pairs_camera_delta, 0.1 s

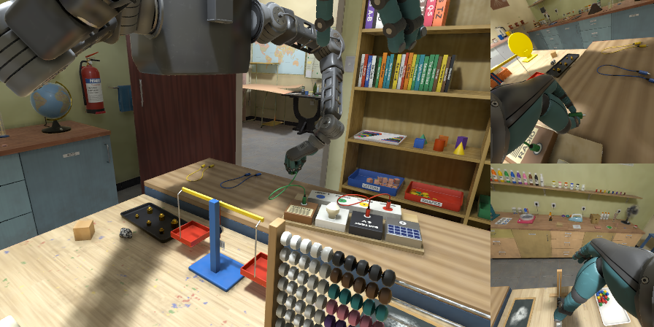R 129 -144 340, 37 78 51, 53 27 -81, 96, tips 15 -12 123, 21 106 124, 4 106 125, -13 107 122. L 185 30 1189, -7 83 55, 98 -6 21, 1, tips 16 -36 123, 16 -58 124, 7 -45 63, -10 -43 56. Base. Camera 539, 2 -94 -33

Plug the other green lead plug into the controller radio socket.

R: position x=+0 y=+0 z=+0 | L: position x=+41 y=-2 z=-22 rotation rx=-12.1 ry=+0.3 rz=-2.9 grip=-1 thumb thumb_x=+1 thumb_y=-3 thumb_z=-1 index index_x=+0 index_y=+4 index_z=-1 middle middle_x=+0 middle_y=+1 middle_z=+1 ring ring_x=+0 ring_y=+1 ring_z=+1 | base forward=+0 left=+0 turn_left=+0.0
